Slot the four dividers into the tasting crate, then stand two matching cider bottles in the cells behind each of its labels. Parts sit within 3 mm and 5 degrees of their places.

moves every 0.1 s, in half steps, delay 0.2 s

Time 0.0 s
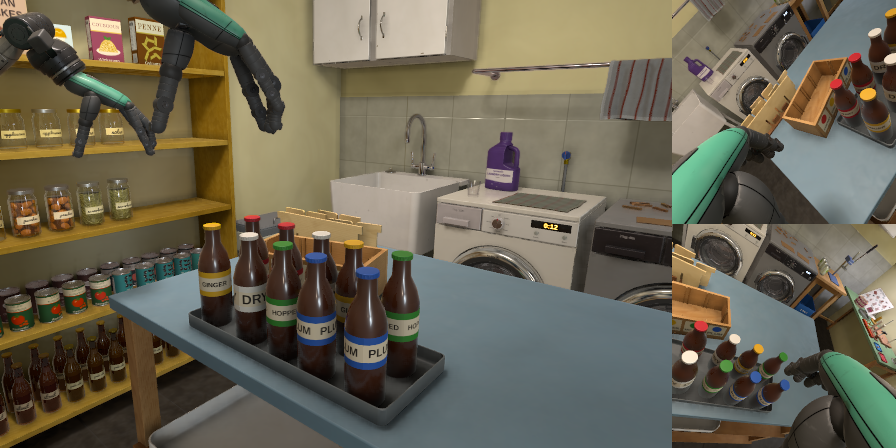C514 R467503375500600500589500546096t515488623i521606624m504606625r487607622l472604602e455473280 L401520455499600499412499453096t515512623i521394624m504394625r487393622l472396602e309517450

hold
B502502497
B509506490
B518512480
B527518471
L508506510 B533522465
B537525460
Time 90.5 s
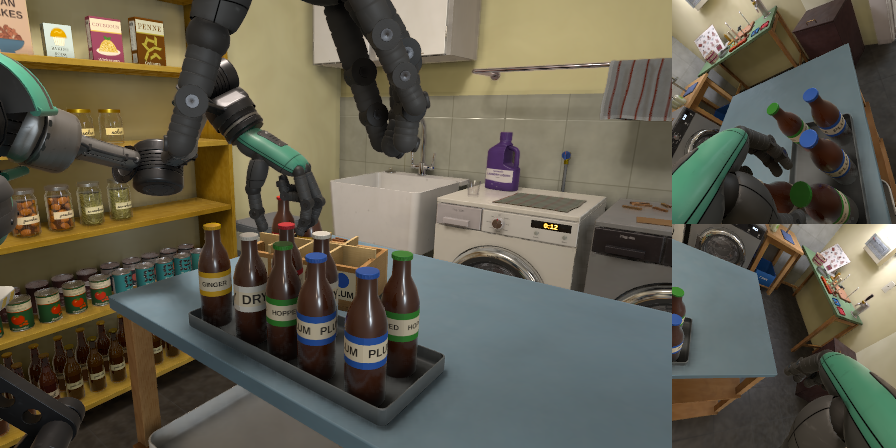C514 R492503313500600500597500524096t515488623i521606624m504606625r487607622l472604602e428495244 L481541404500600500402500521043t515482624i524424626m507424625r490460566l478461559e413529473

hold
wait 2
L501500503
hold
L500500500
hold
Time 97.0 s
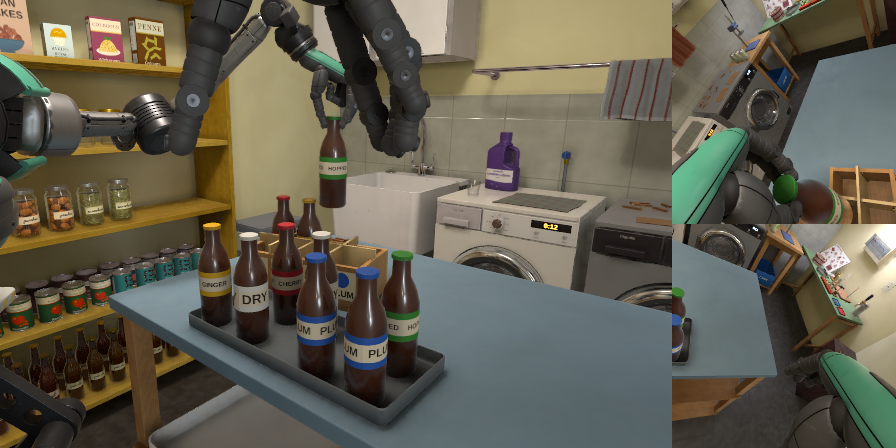C514 R493503313500600500597500524096t515488623i521606624m504606625r487607622l472604602e428496244 L501510472500600500401500488017t514473624i524441626m506441625r490457556l478458551e409509481

L499530502
hold
L499498497
hold
hold
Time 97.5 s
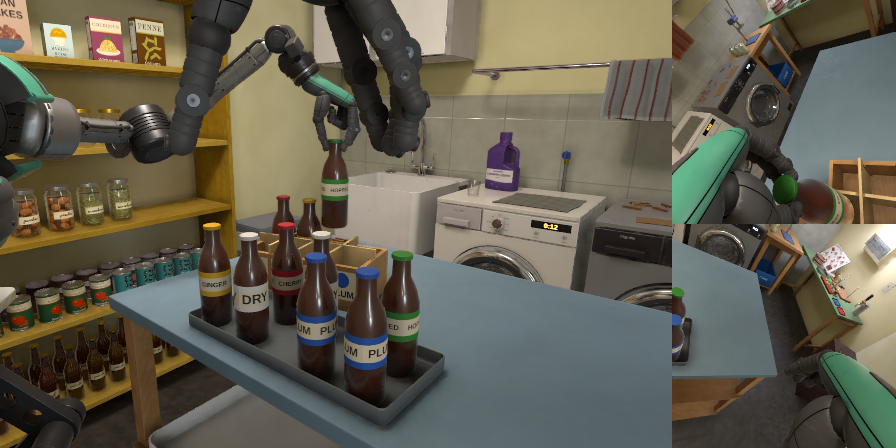C514 R493503313500600500597500524096t515488623i521606624m504606625r487607622l472604602e428496244 L502518473499600500401499487017t514473624i524441626m506441625r490457556l478458551e407513482

hold
hold
L497494497
hold
hold
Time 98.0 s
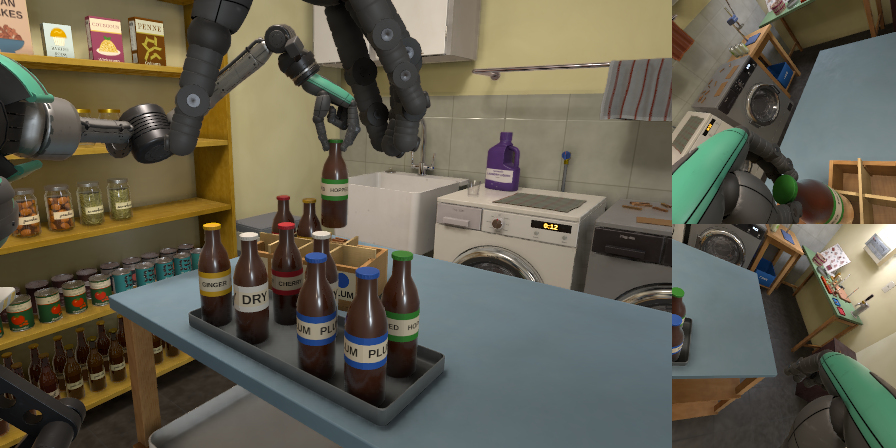C514 R493503313500600500597500524096t515488623i521606624m504606625r487607622l472604602e428496244 L502518473499600500401499487017t514473624i524441626m506441625r490457556l478458551e407513482

hold
L500502500
L500508500
L500512500498500499500
L503512499
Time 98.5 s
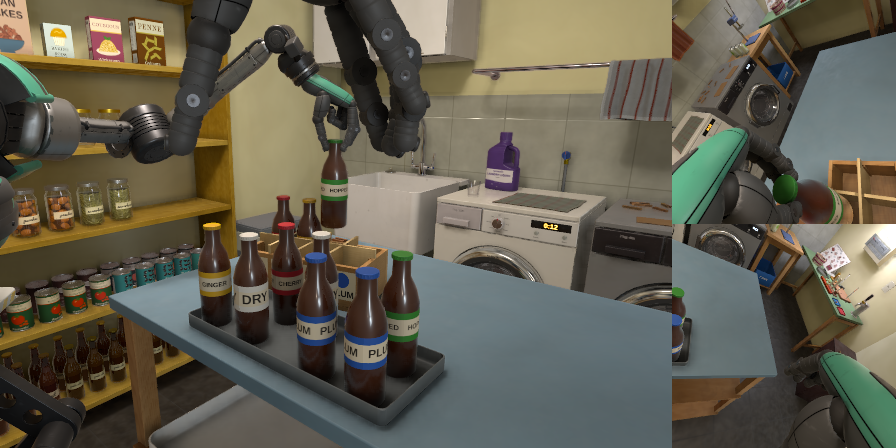C514 R493503313500600500597500524096t515488623i521606624m504606625r487607622l472604602e428496244 L502519473499600500401499487017t514473624i524441626m506441625r490457556l478458551e406513482

L503514499i497514494m500506497
L503514499
L500514500
L500516500
L500524500
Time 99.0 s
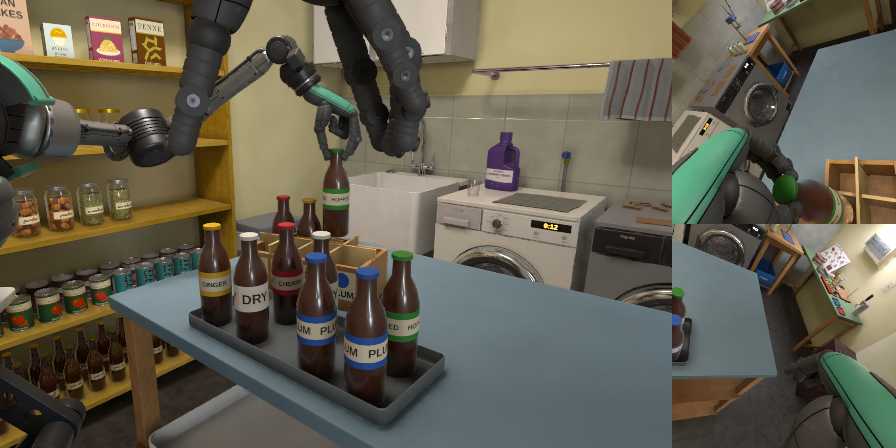C514 R493503313500600500597500524096t515488623i521606624m504606625r487607622l472604602e428496244 L503524473500600499401500487017t514473625i524442625m507441625r490457556l478458551e405515482

L498534499
L498554499
L496570499
L496574499
L496566499
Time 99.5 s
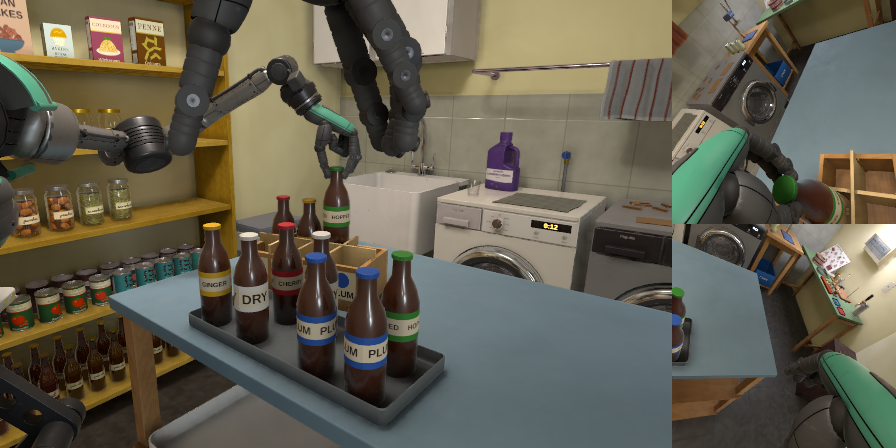C514 R493503313500600500597500524096t515488623i521606624m504606625r487607622l472604602e428496244 L502536473500600499401500487017t514473625i524442625m507441625r490457556l478458551e401520483

L498548499
L498530499
L498514499t505481495m500506498
L498508499
L498502499
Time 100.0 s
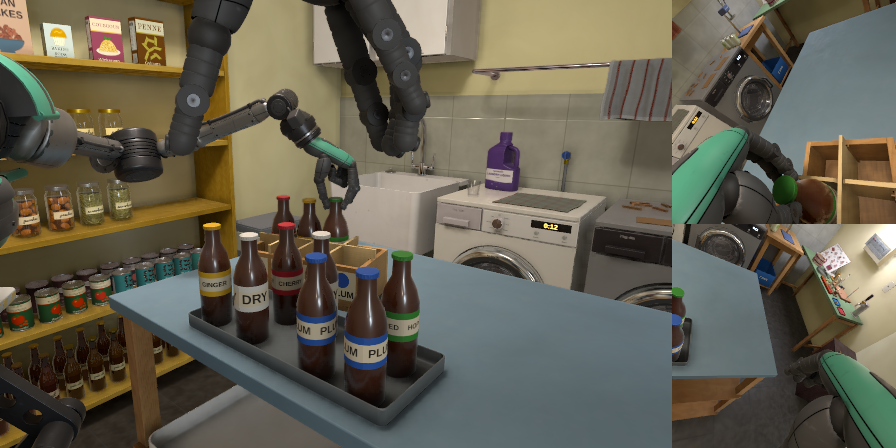C514 R493503313500600500597500524096t515488623i521606624m504606625r487607622l472604602e428496244 L502549473500600499401500487017t514474625i524442625m507441625r490457556l478458551e398524483

L499502497
hold
hold
hold
L500494500
L499490502
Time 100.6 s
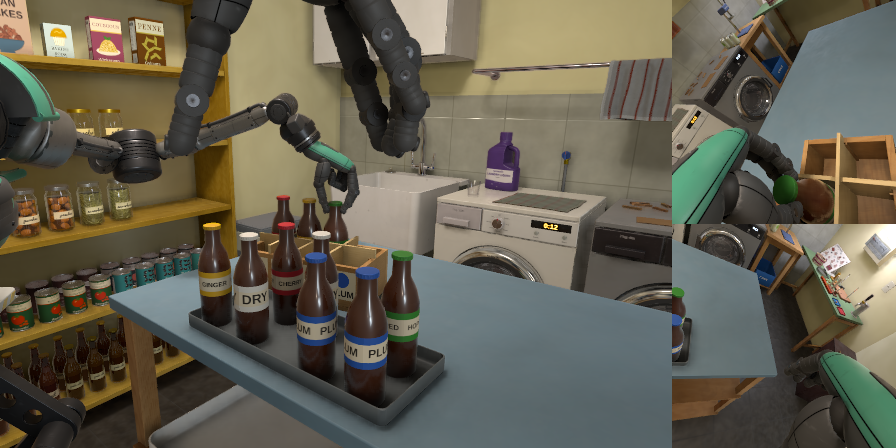C514 R492503313500600500597500524096t515488623i521606624m504606625r487607622l472604602e428496244 L502550473500600499401500487017t515474625i524442625m507441625r490457556l478458551e397525483

L499490502
L499492502
hold
L499496502499500502500
L499500502
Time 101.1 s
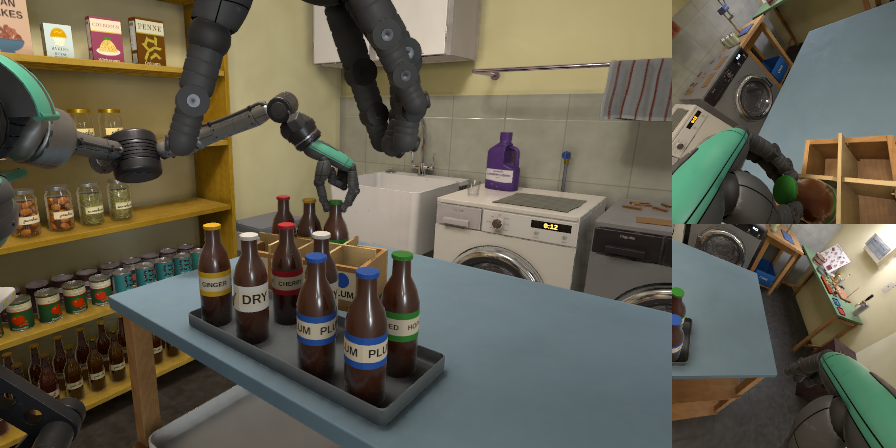C514 R493503313500600500597500524096t515488623i521606624m504606625r487607622l472604602e428496244 L502549473500600499401499487017t515474625i524442625m507441625r490457556l478458551e398524483

L499502502
hold
L497498501
hold
hold
L500494500
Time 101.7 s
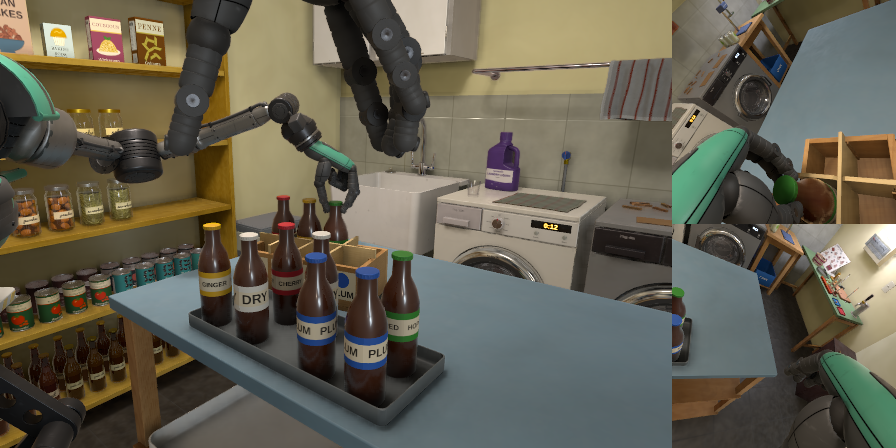C514 R492503313500600500597500524096t515488623i521606624m504606625r487607622l472604602e428496244 L502550474499600499401499487017t515474625i524442625m507442625r490457556l478458551e398525483

L499490502
hold
hold
hold
L498496499
L498500499
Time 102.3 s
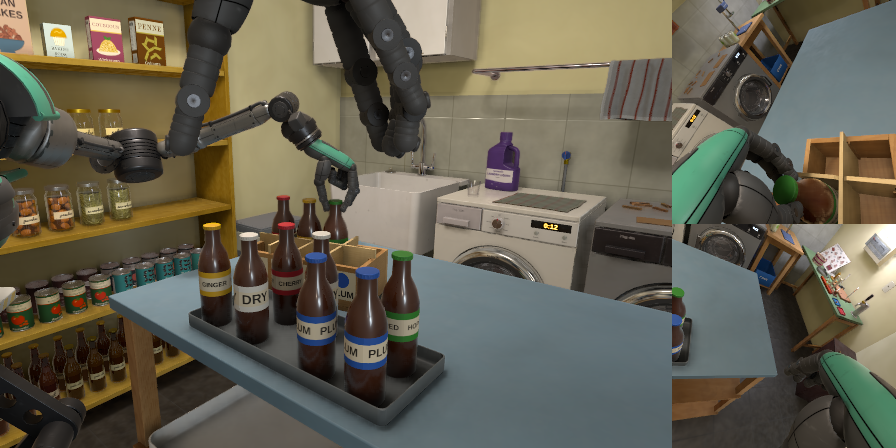C514 R493503313500600500597500524096t515488623i521606624m504606625r487607622l472604602e428496244 L502549474499600499401499487017t515474625i524442625m507442625r490457556l478458551e398524483

L498502499
hold
hold
Lt499503500i500496500m501496500
Lt498512500
Lt499513500i499496500
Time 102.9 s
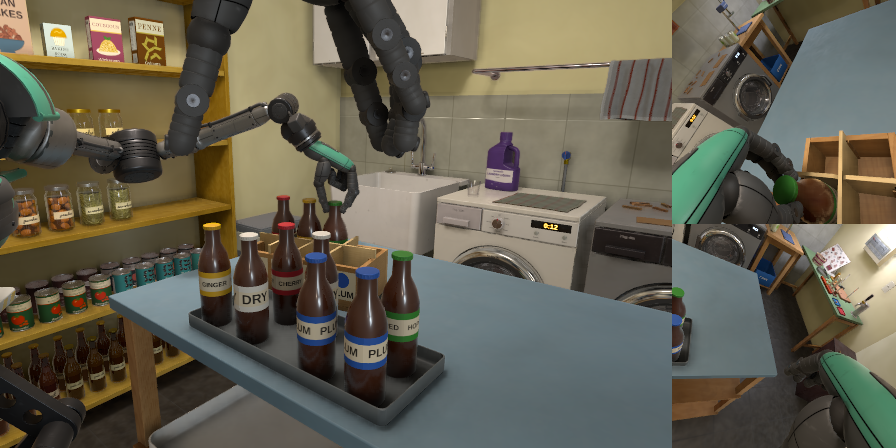C514 R492503313500600500597500524096t515488623i521606624m504606625r487607622l472604602e428496244 L502550474499600499401499487018t515474625i524441625m507441625r490457556l478458551e398525483

Lt499513500i499496500m501496500
L500504500502500501500t500505500i499496500m499496500
Lt500499500i498496500
Lt500495500i498496500m498496500
Li498496500m498496500
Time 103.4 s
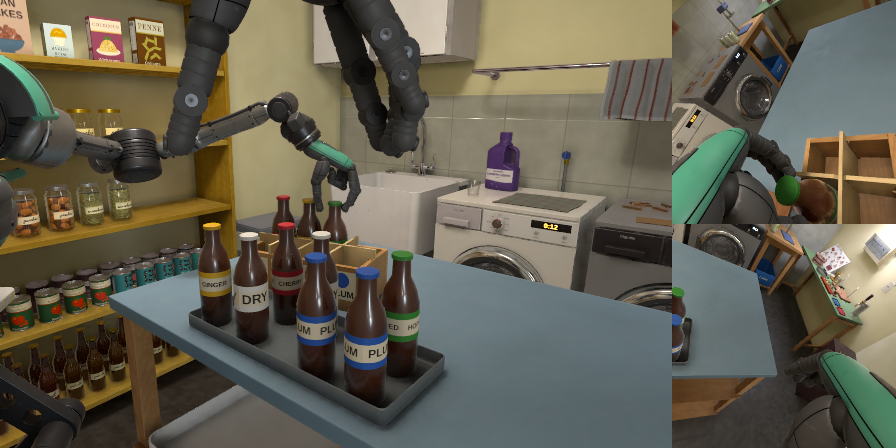C514 R492503313500600500597500524096t515488623i521606624m504606625r487607622l472604602e428496244 L502550474499600500401499487038t514487625i523435625m507435625r490457556l478458551e398525483

Li499495500m498495500
Li500495500m498495500
Li500495500m499495500
Li500495500m499495500
Li500496500m500496500
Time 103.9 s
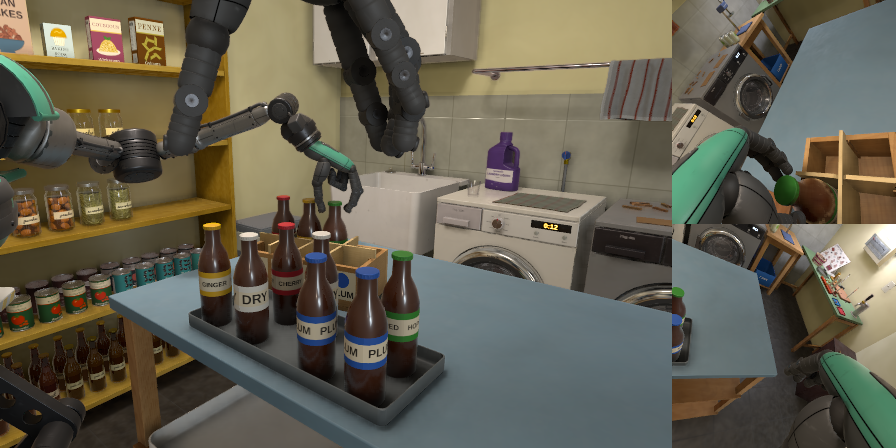C514 R492503313500600500597500524096t515488623i521606624m504606625r487607622l472604602e428496244 L502550474499600500401499487040t514483625i521428625m504428625r490457556l478458551e398525483

hold
L499500502m500499500
hold
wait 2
L500482500t501499500i503501500m502500500r500503510l501503509
L498464495
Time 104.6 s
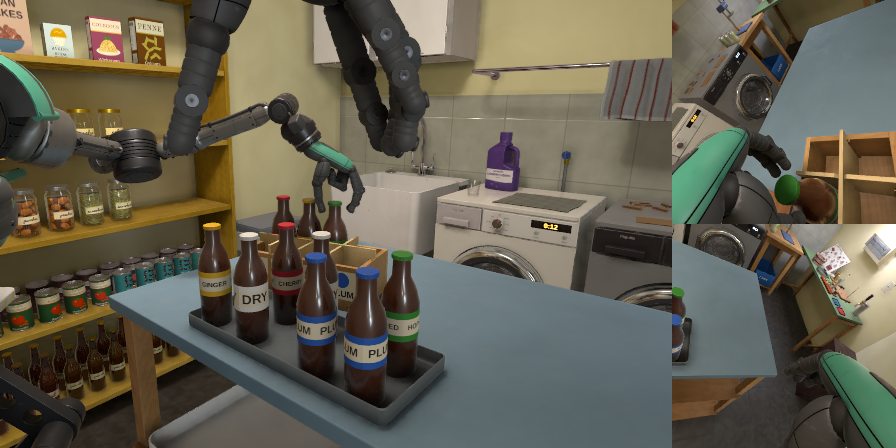C514 R492503313500600500597500524096t515488623i521606624m504606625r487607622l472604602e428496244 L502550474499600500401499487044t514483625i521424625m504424625r490457556l478458551e398525483

L497452469500504500500
L495454440500508500500r500500502l500500502
L494464414500510500500r500500501
L490478400500512500500
L490490394500512500500e521502489
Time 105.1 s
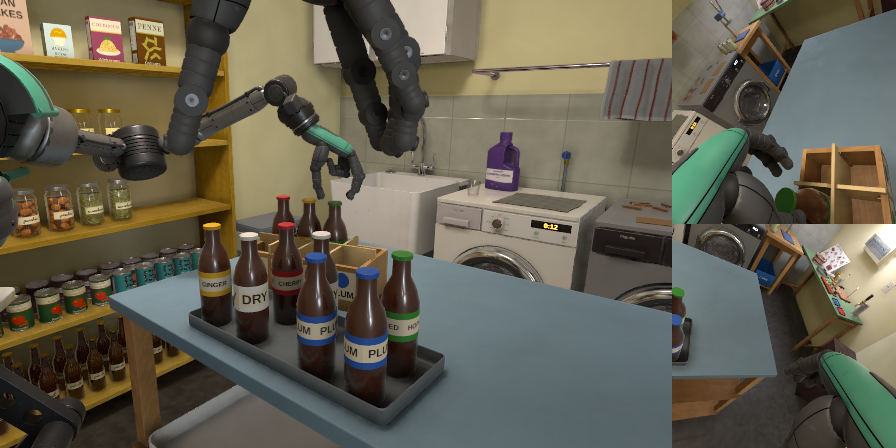C514 R492503313500600500597500524096t515488623i521606624m504606625r487607622l472604602e428496244 L501539461499600500400499492043t514482625i524424625m506424625r490460566l479461559e401523482

L490494394500512500500
L490496394498512499500
L489498393498514499500
L490500394500514500500
L490500394500512500500
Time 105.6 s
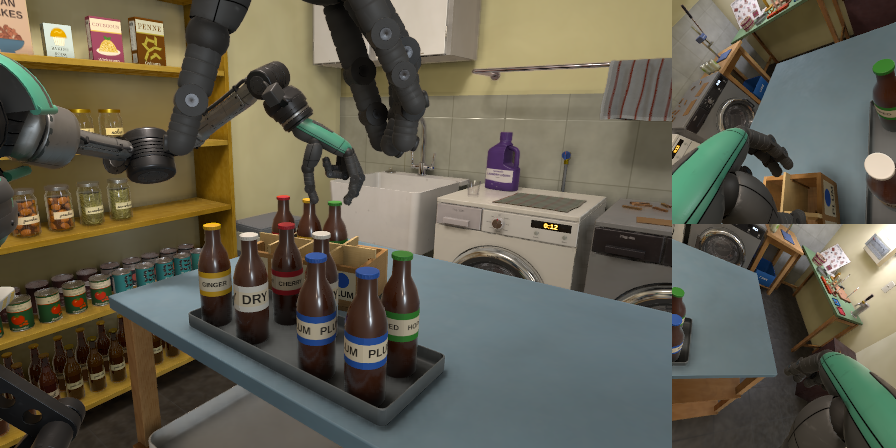C514 R492503313500600500597500524096t515488623i521606624m504606625r487607622l472604602e428496244 L498538433500600500400500504043t514482625i524424625m506424625r490460566l479461559e408525478

L490500394500512500500
L490500396500514500500
L490500396500514500500
L490500396500512500500e544498457
L491500403498512499500
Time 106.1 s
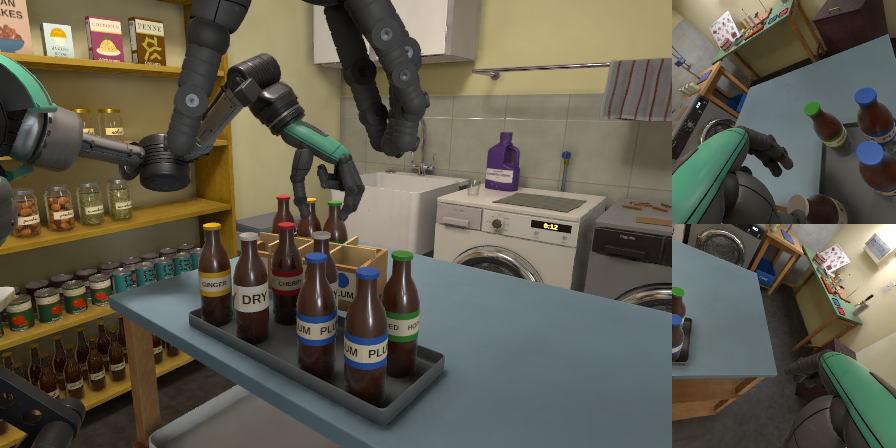C514 R492503313500600500597500524096t515488623i521606624m504606625r487607622l472604602e428496244 L496538409500600501401500514043t514482625i524424625m506424625r490460566l479461559e419527469

L493500416498510499500
L495512445
L497520473500502500500
L498516493
L498506499
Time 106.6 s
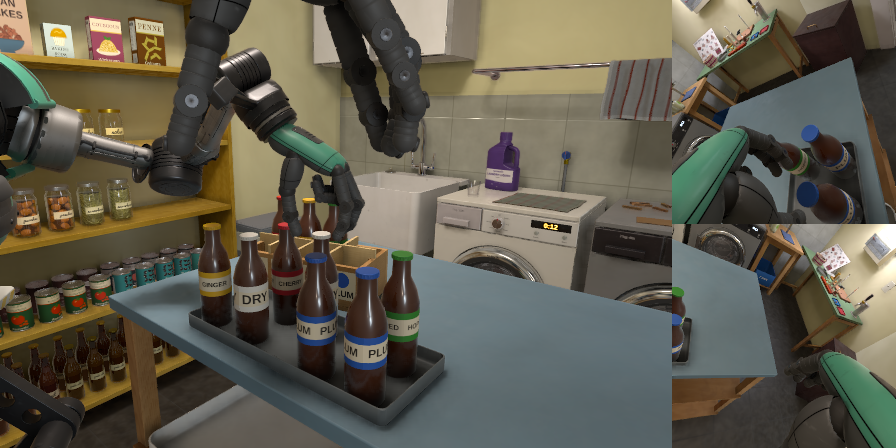C514 R492503313500600500597500524096t515488623i521606624m504606625r487607622l472604602e428495244 L494540391500600500402500521043t514482625i524424625m506424625r490460566l479461559e426528460

hold
hold
L500510500
L500522500
L499532502
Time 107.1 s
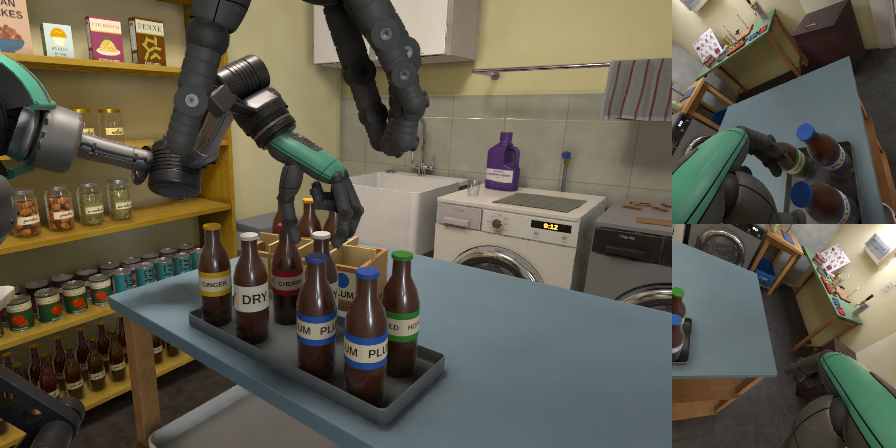C514 R492503313500600500597500524096t515488623i521606624m504606625r487607622l472604602e428495244 L494543390500600500402500521043t514482625i524424625m506424625r490460566l479461559e426528460

L499534502500502500500
L499534502
L500530500
L500518500
hold
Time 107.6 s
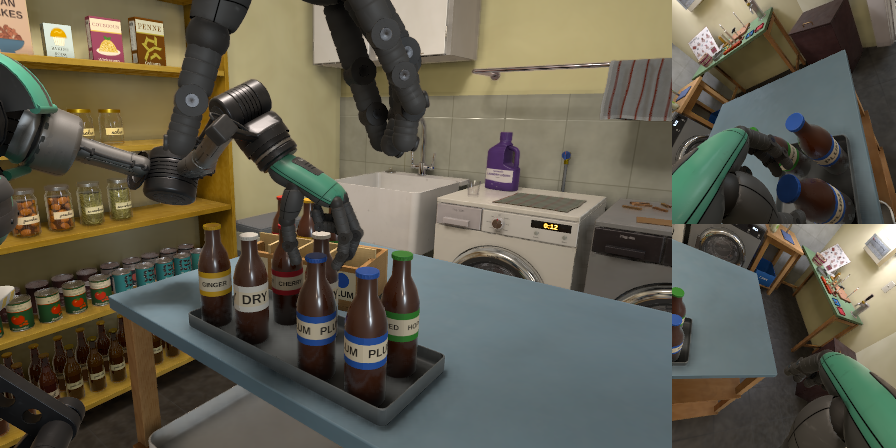C514 R492503313500600500597500524096t515488623i521606624m504606625r487607622l472604602e428495244 L494551391500600500402500522043t514482625i524424625m506424625r490460566l479461559e423532461

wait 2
Lt501494500i500505500m500505500
hold
Lt500494500i500505500m500505500
Lt500494500i500506500m500505500
Lt500495500i500505500m500505500
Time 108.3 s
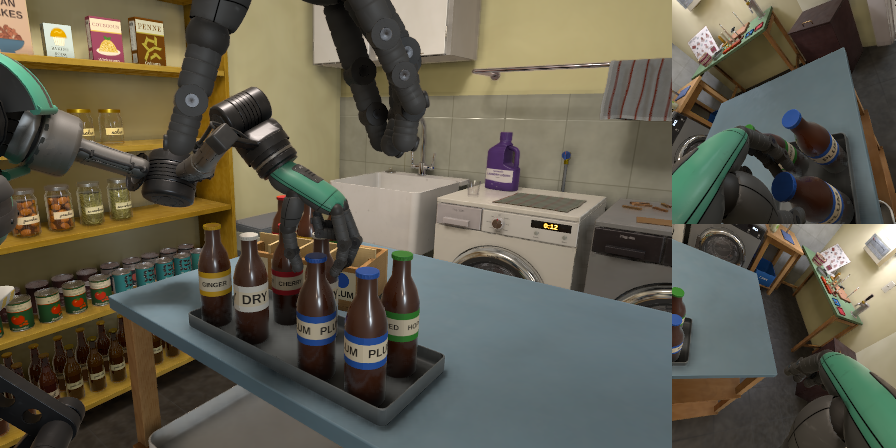C514 R492503313500600500597500524096t515488623i521606624m504606625r487607622l472604602e428495244 L494551391500600500402500522034t515477625i524429625m506428625r490460566l479461559e423533461

Lt500495500i500506500m500505500
Lt500494500i500506500m500505500
Lt500499500i500506500m500505500
Lt500500499i499506500m500505500
Li499501499m500505500
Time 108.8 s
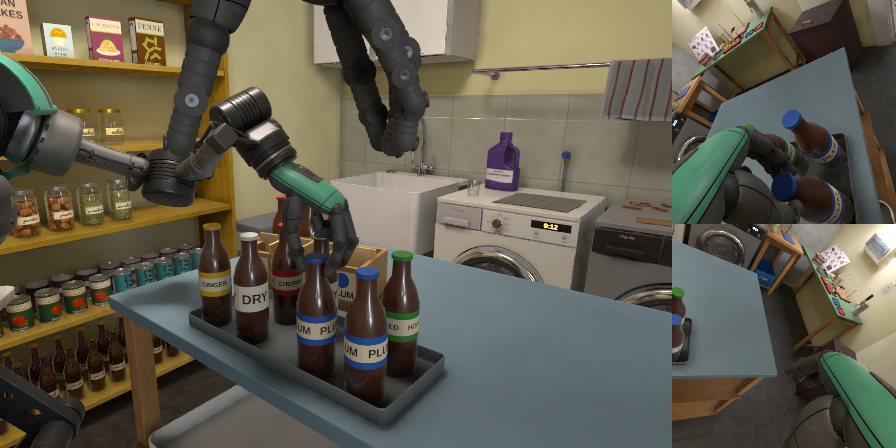C514 R492503313500600500597500524096t515488623i521606624m504606625r487607622l472604602e428495244 L494551391500600500402500522020t515472625i524437626m506436625r490460566l479461559e423533461

Lm500505500
Lt500498500i500501500m500501500
Lt501491498i499507499m500502498r500500499
Lt501485496i499509498m500505497r500500497l501500497
Lt501485496i499509497m500506497
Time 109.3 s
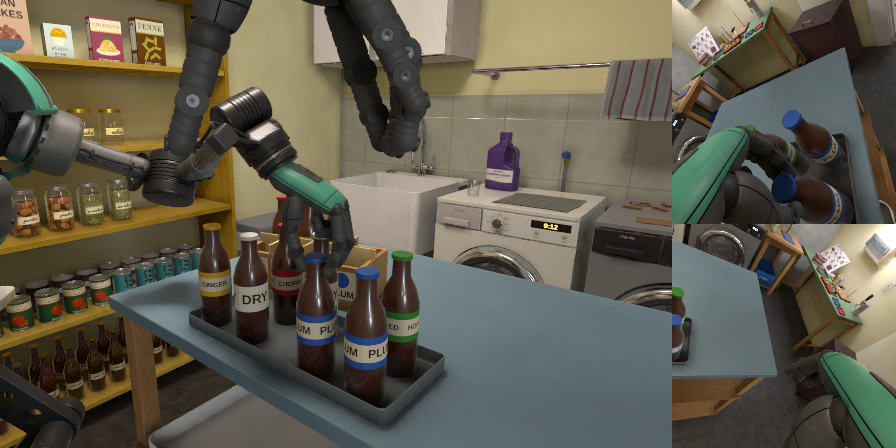C514 R492503313500600500597500524096t515488623i521606624m504606625r487607622l472604602e428495244 L494551391500600500402500522020t515474625i524438626m506440626r490460566l479461559e423533461

Lr500500497
Lr500500497l501500497
hold
Lt502486497r500500497
L498488499r500500497l500500498
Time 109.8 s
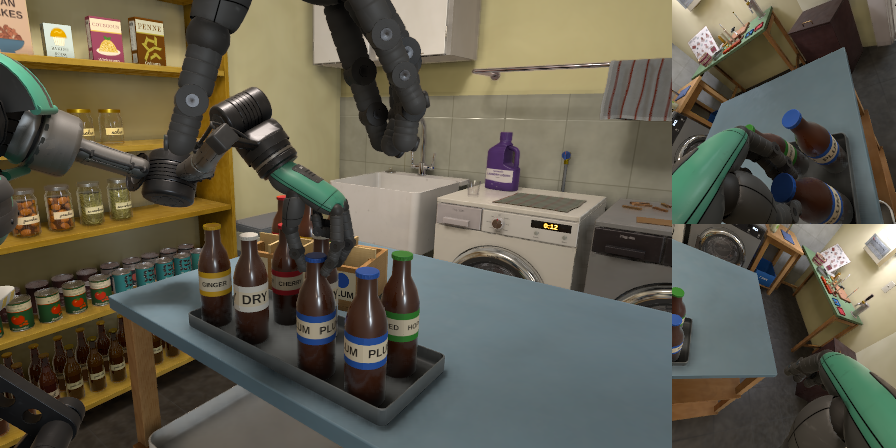C514 R492503313500600500597500524096t515488623i521606624m504606625r487607622l472604602e428495244 L494551391500600500402500522017t514472624i524440626m507440625r491460562l479461556e423533461

L498468499
L501436498t503485496m499506498r499499498l500499498
L500406500t503483495i498509497m499507497r499499498
L501384503t503481494i498510497m499508497e531442490
L500378506t503480493i498511496m500508496r500499499l500499499e531436490
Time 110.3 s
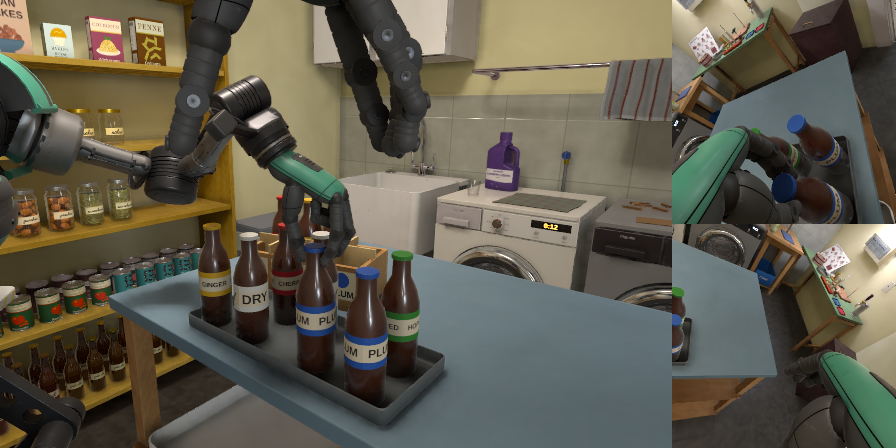C514 R493503313500600500597500524096t515488623i521606624m504606625r487607622l472604602e428495244 L494543390500600500402500522017t515472625i524439626m506440625r490460558l479460553e426528460

L501380513500498500500t503481494
L504384523i497512496r500499499
L509390538500498500500
L516402555500496500500
L521426576500494500500t502481494r500498499l500499499
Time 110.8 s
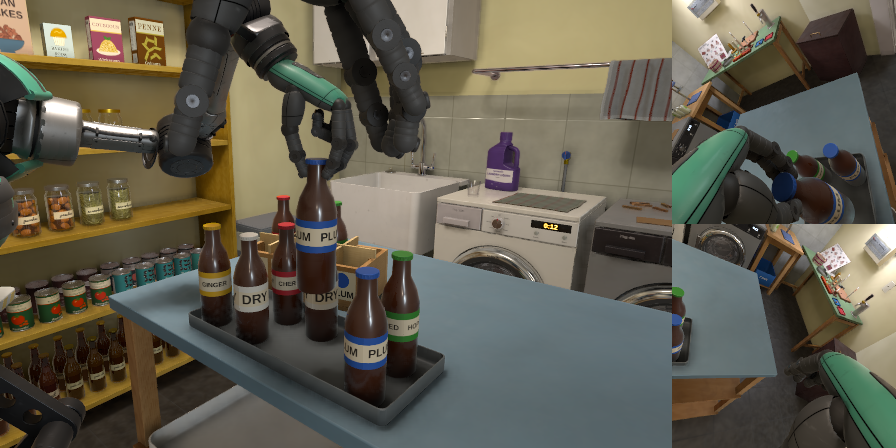C514 R493503313500600500597500524096t515488623i521606624m504606625r487607622l472604602e428496244 L495513394500600500402500521017t515471624i524439626m506440625r490459557l479459552e433512458

L526458597500492500500
L530482609500492500500
L531494612500492500500
L532496610501492498500
L532498610501492498500
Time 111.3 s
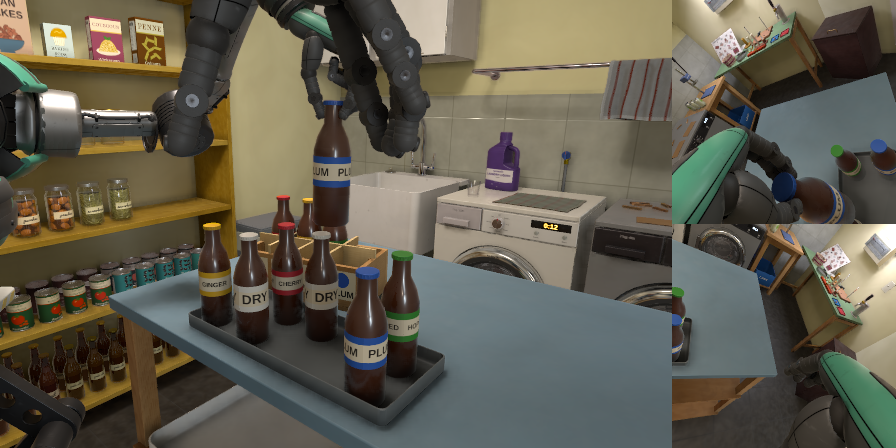C514 R493503313500600500597500524096t515488623i521606624m504606625r487607622l472604602e428496244 L503501420499600500401499514017t516471624i524439626m506440625r490457556l478458551e429507464

L530496609501492498500
L530496609500494500500e482482521
L528496602500494500500
L526500595501494498500
L522510579501494498500t501481494m499507497
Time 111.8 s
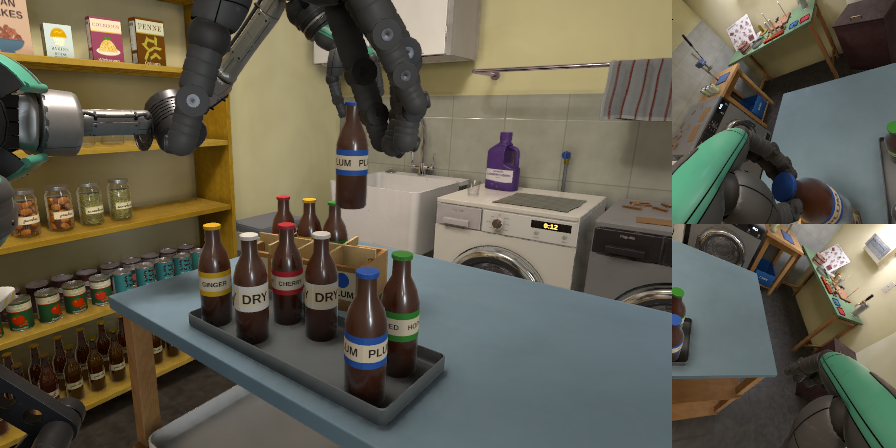C514 R493503313500600500597500524096t515488623i521606624m504606625r487607622l472604602e428496244 L510501446499600499400499509017t516471624i524439626m506440625r490457556l478458551e424505470

L519524565503494499500
L513540550
L510556536
L505558521500498500500
L503550510
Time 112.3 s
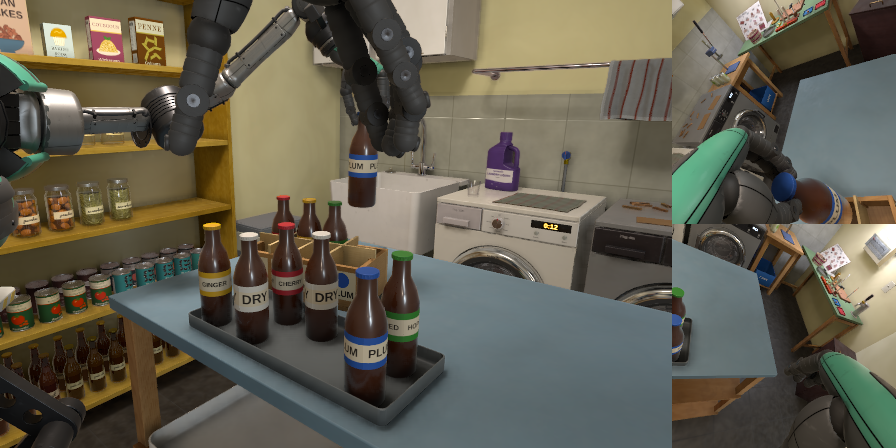C514 R493503313500600500597500524096t515488623i521606624m504606625r487607622l472604602e428496244 L516510464500600500400500505017t515471624i524439626m505440625r490457556l478458551e422507471

L499530502
L498512499
hold
hold
hold
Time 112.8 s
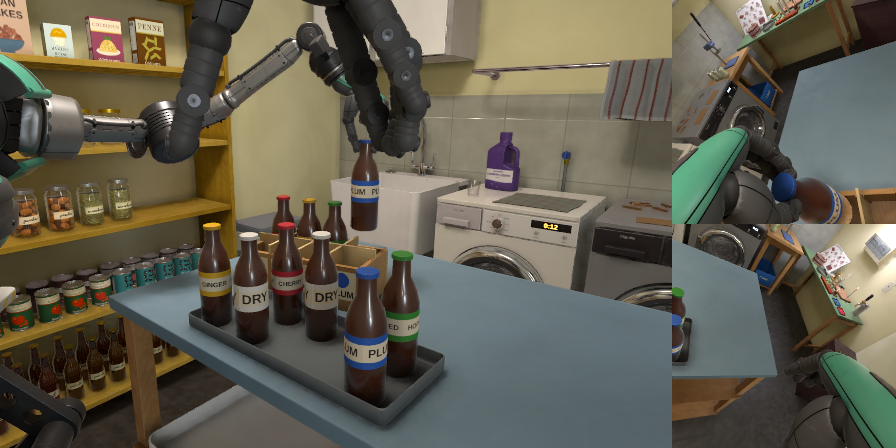C514 R493503313500600500597500524096t515488623i521606624m504606625r487607622l472604602e428496244 L516518466500600500400500504017t515471624i524439626m505440625r490457556l478458551e420512473

hold
L499502497
L499508497t501482494i498513495
L500512500
L500512500
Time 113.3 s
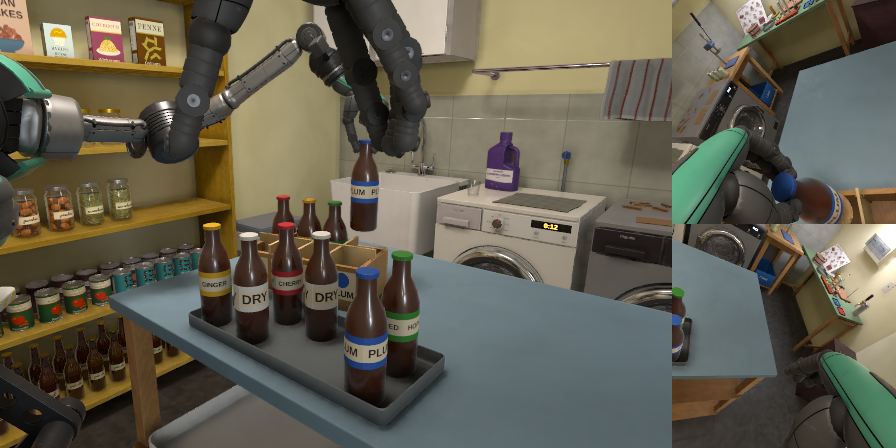C514 R493503313500600500597500524096t515488623i521606624m504606625r487607622l472604602e428496244 L516519466500600500400500504017t515471624i524439626m505440625r490457556l478458551e419512473

L500514500
L498514499
L498514499
L500516500
L500524500
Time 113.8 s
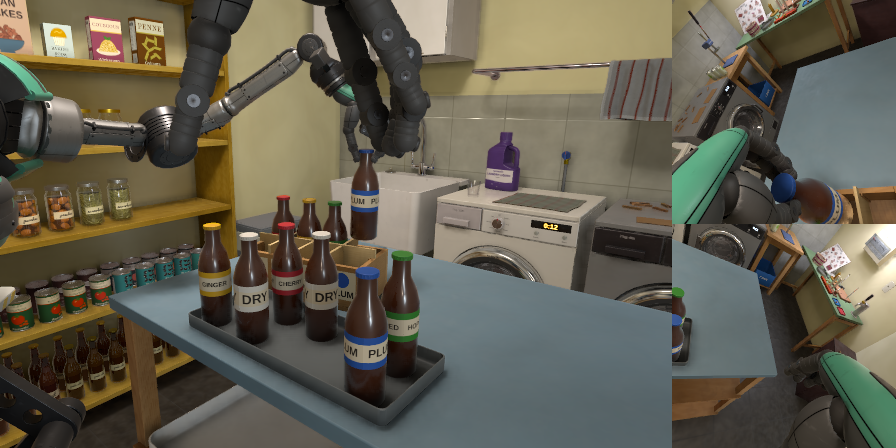C514 R493503313500600500597500524096t515488623i521606624m504606625r487607622l472604602e428496244 L516524466500600500400500504017t514472624i524440626m505440625r490457556l478458551e418515473

L498534499
L496554499
L496572500
L496576500
L496566500e478524507
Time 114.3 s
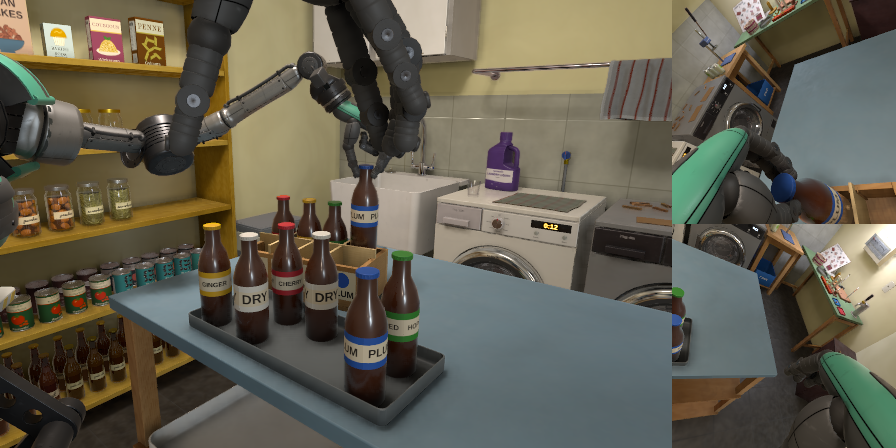C514 R493503313500600500597500524096t515488623i521606624m504606625r487607622l472604602e428496244 L516537466500600500400500504017t514472624i524440625m505440625r490457556l478458551e415521475

L496548499
L498528499
L498514499
L500506500
L500504500
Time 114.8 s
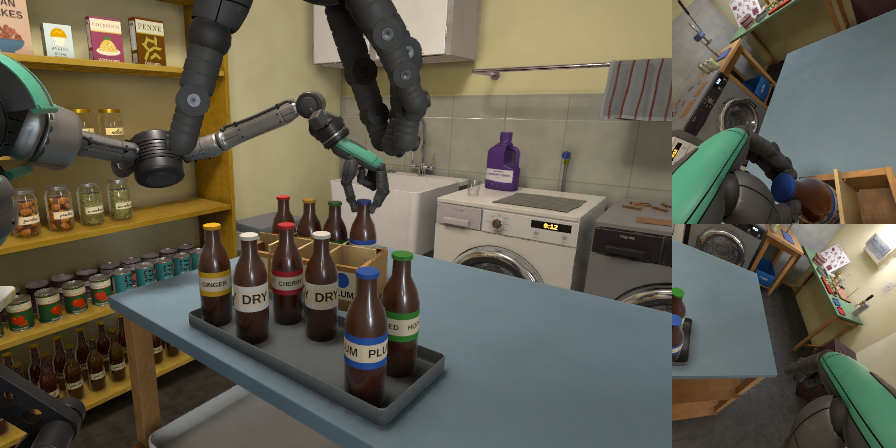C514 R493503313500600500597500524096t515488623i521606624m504606625r487607622l472604602e428495244 L516549466500600500400500504017t514472624i524440625m505440625r490457556l478458551e412526475

L498502499
L498500499
hold
hold
L499494497
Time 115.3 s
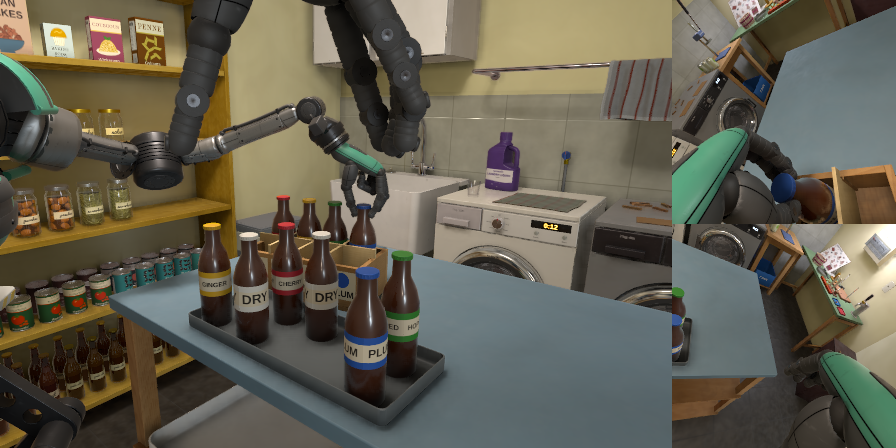C514 R492503313500600500597500524096t515488623i521606624m504606625r487607622l472604602e428495244 L516550466500600500400500504017t514472624i524440625m505440625r490457556l478458551e411526475

L501490498
L501490498
L501492498
L501494498
L501496498
L501500498
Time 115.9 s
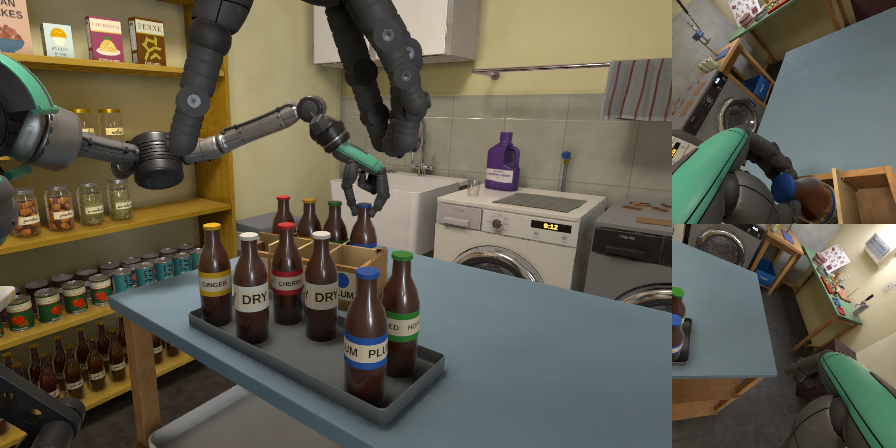C514 R493503313500600500597500524096t515488623i521606624m504606625r487607622l472604602e428495244 L516550466500600500400500504017t514472624i524440625m505440625r490457556l478458551e412526475

L501502498
hold
hold
L500494500t503481495m501506498
L500490500
hold
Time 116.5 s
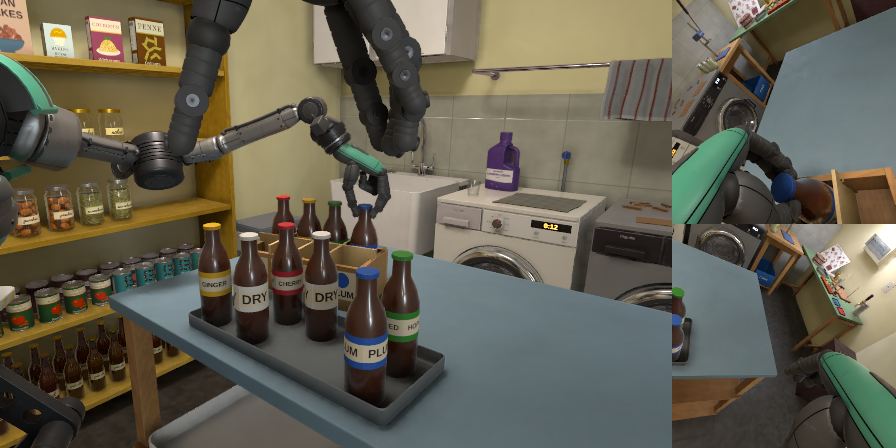C514 R492503313500600500597500524096t515488623i521606624m504606625r487607622l472604602e428495244 L516550466500600500400500504017t514472624i524440625m506440625r490457556l478458551e412526475

hold
hold
L500496500
L500500500
L500502500
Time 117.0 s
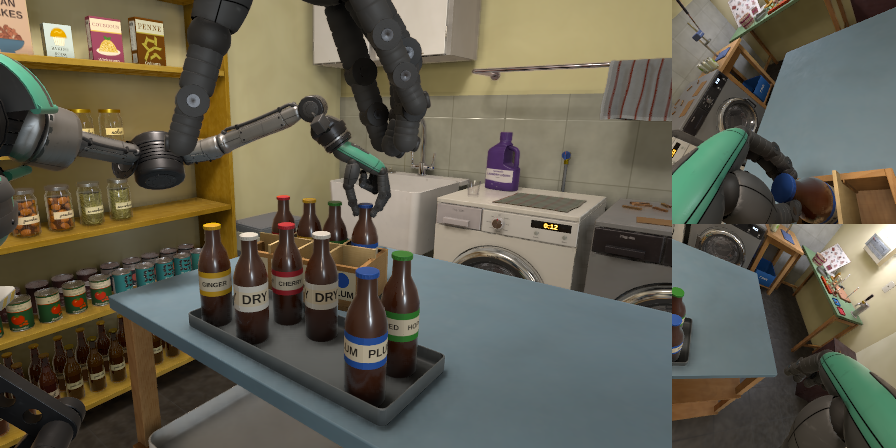C514 R493503313500600500597500524096t515488623i521606624m504606625r487607622l472604602e428495244 L517550466500600500400500504017t514472625i524440625m507440625r490457556l478458551e412526475

L500500500
Lt504481494i498513495m499507497
hold
hold
L500494500
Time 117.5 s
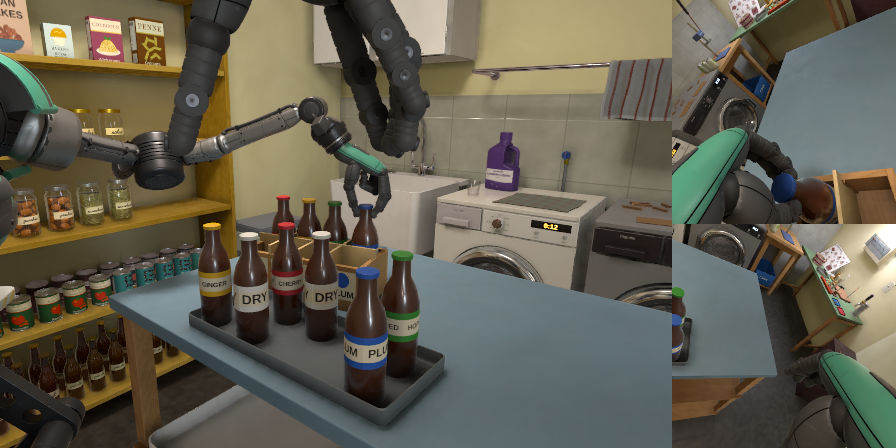C514 R492503313500600500597500524096t515488623i521606624m504606625r487607622l472604602e428495244 L517550466500600500400500504017t515472625i525440625m506440625r490457556l478458551e412526475

L500490500
hold
L498492499
hold
L497496501
